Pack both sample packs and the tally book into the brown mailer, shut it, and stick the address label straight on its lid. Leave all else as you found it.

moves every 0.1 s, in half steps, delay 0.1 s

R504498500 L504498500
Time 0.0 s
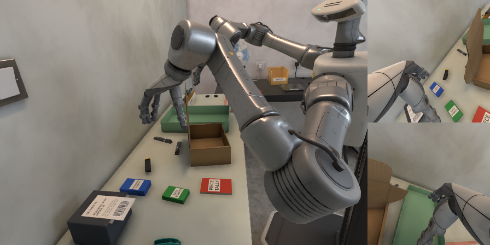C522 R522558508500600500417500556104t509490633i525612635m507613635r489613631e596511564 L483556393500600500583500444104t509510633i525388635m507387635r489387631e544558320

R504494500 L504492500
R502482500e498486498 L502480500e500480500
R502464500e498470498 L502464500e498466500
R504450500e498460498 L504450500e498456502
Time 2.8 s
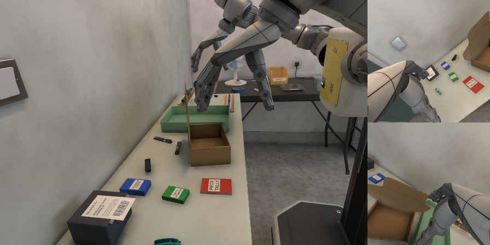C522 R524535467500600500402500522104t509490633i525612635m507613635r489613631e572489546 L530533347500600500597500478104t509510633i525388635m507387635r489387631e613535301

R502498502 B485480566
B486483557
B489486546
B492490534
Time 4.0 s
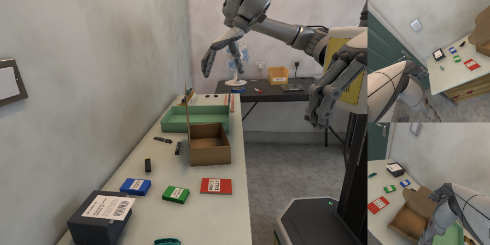C522 R531535447500600500400500502104t509491633i525612635m507612635r489612631e563489534 L561534329500600500600500496104t509509633i525388635m507388635r489387631e653535301

R493502560t501509500i500491500m500491500r500491500 L472534544500530500500t501491500i500509500m500509500r500509500
R490502581t502510500i500492499m500490500r500490500 L463546559500542500500t502490500i500510500m500510500r500510500
R488502599t502510500m500489500r500489500 L456556571500550502500t502491499i500509499m500511500r500511500
R487502609t502510500i500495499m500489500r500489500 L452562576502554502500t502491500i500509500m500511500r500511500
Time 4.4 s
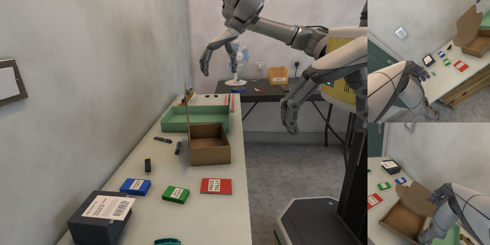C522 R529536463500600500400500501081t511503634i525600635m506600635r489600631e567491549 L554544341501600499595499468080t511497634i525401636m506400635r489400631e648534301

R487502613t502510500i500493500m500489500r500489500 L450564578502556502500t500496500i500502500m500501500r500506500
R487502613t502511500i500490500m500489500r500490500 L450566578502558502500t501484500i500508500m500505500r500504500e438490503
R487502613t502511500i500490500m500489500r500490500 L450566578502558502500t500498500i500502500m500503500e415526511
R487502611t502510500i500489500m500489500r500489500 L448566578504558502500t500494500i500503500m500503500r500502500
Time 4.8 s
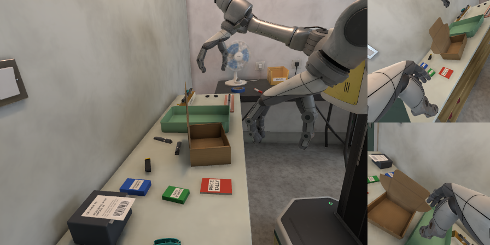C522 R526537490500600500400500501052t513517634i525588635m506584635r489585631e577494570 L541560359501600500570499428062t512487634i525408636m506408635r489407631e635532303

R488504601t501509500i500489500m500489500r500489500 L448566580502558502500t499504500m500501500
R489502585500500500500t501509500i500489500m500489500r500489500 L449566582502556502500
R493500564t501509500i500489500m500495500r500495500 L450564580502556502500
R497500542t500502500i500495500m500496500r500496500 L450564580502558502500
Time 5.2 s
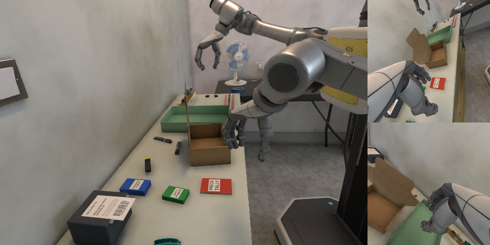C522 R523537505500600500400500501031t515527634i525576635m506573635r489574631e588497583 L531573374501600501539500408064t512489634i525408636m506408635r489408631e612548311

R500500520t500502500i500495500r500498500 L450564580500558502500t500501500
Ri500499500m500499500 L450566578500556502500
Rt501510498i500494499m500497499 L452574572500552502500
Rt500501500i500499500m500499500 L459582565502546502500
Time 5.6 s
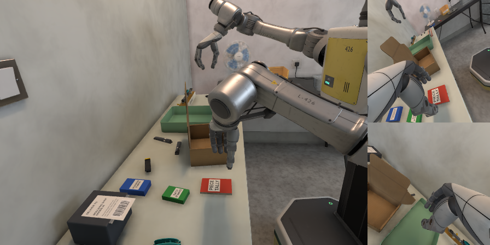C522 R523538507500600500400500501025t515530634i525571635m506571635r489572631e589498584 L520588390501600501498501400065t512489634i525409636m506408635r489408631e591559327

R504498502t500503500i500498500m500498500 L474586544500530502500
Rt500508498i499495499m500497499 L488584521500516502500
Rt500499500i500501500m500501500 L500566506
L502544500
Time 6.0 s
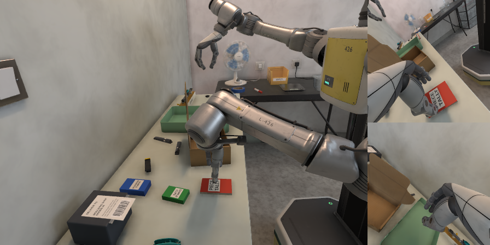C522 R523538508500600500400500501018t516535633i524568635m506569635r489572631e590498584 L516607397501600501482501402065t512489634i525409636m506408635r489408631e586567336

Rt499494502 L502520500
hold
hold
hold
hold
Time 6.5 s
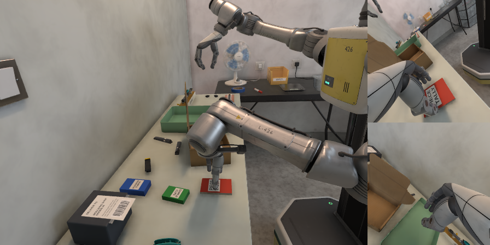C522 R523538508500600500400500501024t515531635i525571635m506571635r489572631e590498584 L516608397500600501483501402065t512489634i525409636m506408635r489408631e587568336

hold
L502496498
R504496498 L504496498
hold
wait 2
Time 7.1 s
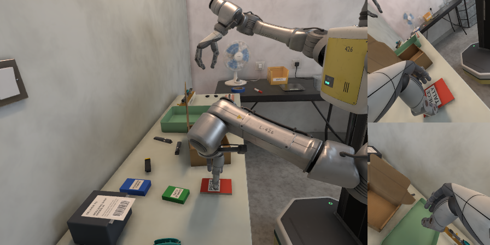C522 R523537507500600500400500501024t515531635i525571635m506571635r489572631e589498584 L517608396500600501483501402065t512489634i525409636m506408635r489408631e587568336

L502508500
L504518500
L504522500
L504518502
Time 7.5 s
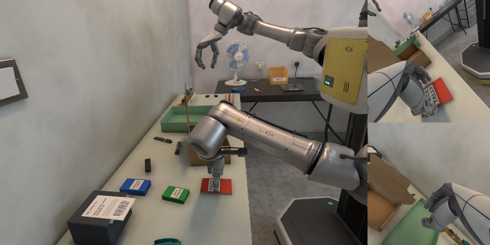C522 R523537507500600500400500501024t515531635i525571635m506571635r489572631e589498584 L517611396501600501483501402065t512489634i525409636m506408635r489408631e588570336

L502510502
hold
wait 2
Lt501497500i500503500m500504500r500504500
Lt501495500i500504500m500505500r500505500
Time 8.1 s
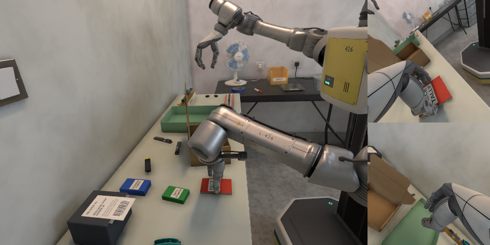C522 R523537507500600500400500501024t515531635i525571635m506571635r489572631e589498584 L517613397500600501483501402065t512489634i525409636m506408635r489408631e588571337

Li500504500m500505500r500505500
Lt501496500i500505500m500505500r500505500
Lt501496500i500505500m500505500r500505500
Li500505500m500499500r500505500
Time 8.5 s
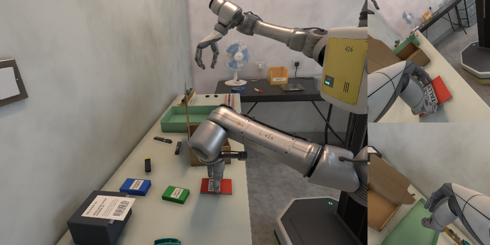C522 R523537507500600500400500501024t515531635i525571635m506571635r489572631e589498584 L517613397500600501483501402054t513485634i525414636m506414636r489415631e588570337

Lt500501500i500505500m500499500r500505500
Lt500499500i500501500m500501500r500504500
Lt500493499i500504499m500504499
Lt501485498i499507499m500505499
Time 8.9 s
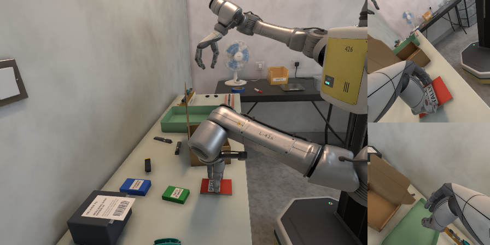C522 R523537507500600500400500501024t515531635i525571635m506571635r489572631e589498584 L517613397500600501483501402053t513485634i525417636m506414635r489421631e588570337

Lt501480497i499511498m500506499
Lt501480497
Lt501480497
L502500500t501480497
Lt501480497
Lt501480497
Lt501480497
Lt501480497
Lt501480497
Lt501480497
Lt501480497
L502496500t501480497
L502492500t501480497
L502482500t501480497
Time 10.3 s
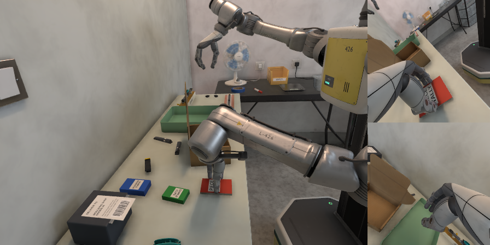C522 R523537507500600500400500501024t515531635i525571635m506571635r489572631e589498584 L517613397500600501483501402052t513484634i525417636m506414636r489421631e588570337

L502472500t501480497
L504462506t501480497
L503450518t501480497
L503440538500498500500t501480497
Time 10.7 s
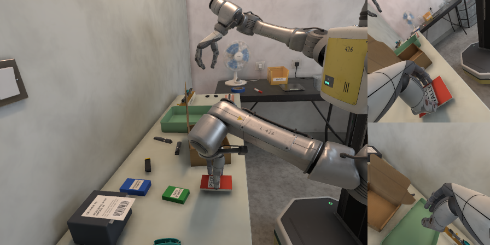C522 R523537507500600500400500501024t515531635i525571635m506571635r489572631e589498584 L517607397500600501483501402052t513484634i525417636m506414636r489421631e586567336

L503436562500496500500t501480496
L503438587500494500500t501480496
L504446601500492500500t501480497
L501462610500490500500t501480497
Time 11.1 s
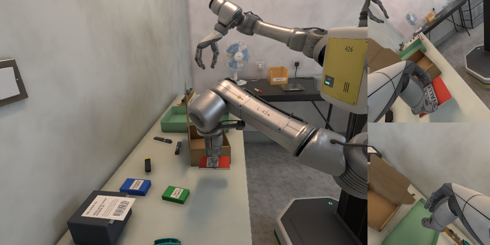C522 R523537507500600500400500501024t515531635i525571635m506571635r489572631e589498584 L517594412500600501486501401052t513484634i525417636m507414636r489421631e579564342

L497482616502486502500t501480497
L495494618502484502500t501480497
L497494620502486500500t501480497
L499502616502488500500t501480497
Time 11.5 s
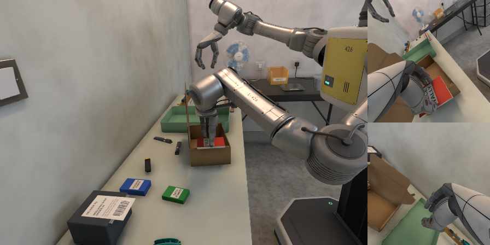C522 R523537508500600500400500501024t515531635i525571635m506571635r489572631e589498584 L516590437500600501496501400052t513484634i525417636m507414636r489421631e571566356

L498520608502490502500t501480497
L500548582502494502500t501480497
L501574542500496502500t501480497
L501582510t501480497
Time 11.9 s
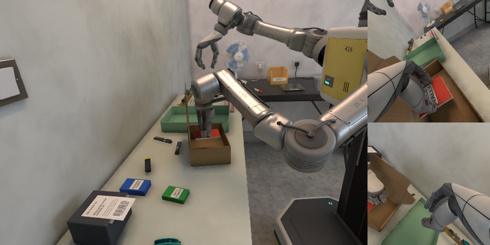C522 R523537508500600500400500501024t515531635i525571635m506571635r489572631e589498584 L516597457500600501502501400052t513484634i525417636m507414636r489421631e568571368

L502566498t501480497
L502544496t501480497
L502530496t501480497
L502518498t501480497
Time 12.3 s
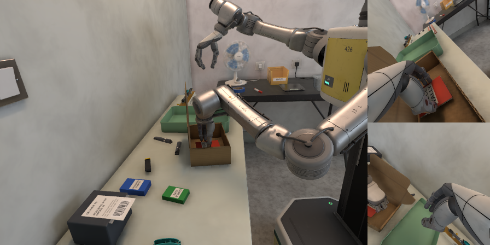C522 R523537508500600500400500501024t515531635i525571635m506571635r489572631e589498584 L516610458500600501503501400052t513484634i525417636m507414636r489421631e571577368

L502508500t501480497
Lt501480497
L502498498t501480497
Lt501480497
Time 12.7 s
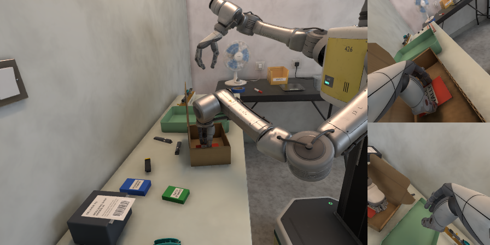C522 R523537508500600500400500501024t515531635i525571635m506571635r489572631e589498584 L516612458500600501503501400052t513484634i525417636m507414636r489421631e571577368

Lt501481497
Lt501481497i499511498
Lt500491500i499502501m500499500r500492501
L502496498t497509502i500486502m500486501r500480502
Lt497520500i500478500m500480500r500478501
L500492498t496525498m500480499r500481499
L502480500i500486498r500486498
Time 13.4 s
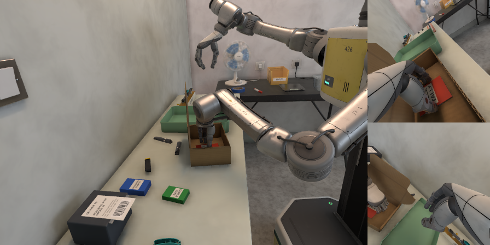C522 R523537508500600500400500501024t515531635i525571635m506571635r489572631e589498584 L516611458500600501503501400081t511497636i525400637m507398636r489400633e571577368

L502462498m500495499
L503434492500498500500
L502412480500494500500t500501500
L502418446502484500500
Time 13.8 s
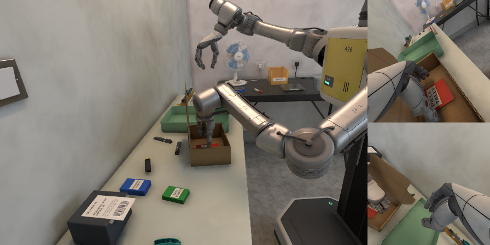C522 R523537508500600500400500501024t515531635i525571635m506571635r489572631e589498584 L516601457499600501504501400101t509507633i525390635m507390635r489390631e569572366

L503438408502472500500
L505466384500464498500
L506486374500460498500
L506498372500458500500
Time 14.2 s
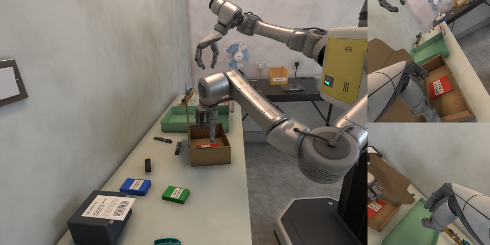C522 R524537508500600500400500501024t515531635i525571635m506571635r489572631e589498584 L516590437499600501525501403102t509508633i525390635m507390635r489389631e578569348

L506504374500458500500
L508510374498458498500
L506516378498456498500
L480520392498452500500
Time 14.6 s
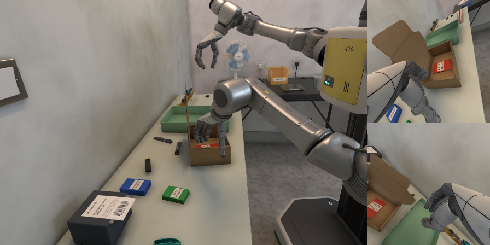C522 R523537508500600500400500501024t515531635i525571635m506571635r489572631e589498584 L517591410499600501554502416102t509508633i525390635m507390635r489389631e594570331

L447520412500450500500
L409514453500456500500
L384508493498466500500
L374502516498470502500
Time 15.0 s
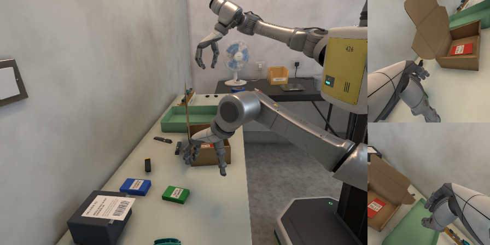C522 R524537507500600500400500501024t515531635i525571635m506571635r489572631e589498584 L503595395499600502579502439102t509508633i525390635m507390635r489389631e591571334

L376500522498472502500
L376498520498472502500
L376498520498472504500
L376500522498472504500
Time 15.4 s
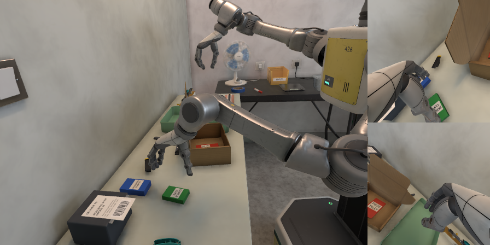C522 R523537507500600500400500501024t515531635i525571635m506571635r489572631e589498584 L476596398500600501590500457102t509508633i525390635m507390635r489389631e574567352

L380504523498474504500
L398522520498478504500
L427542516498484504500
L461546509498490504500
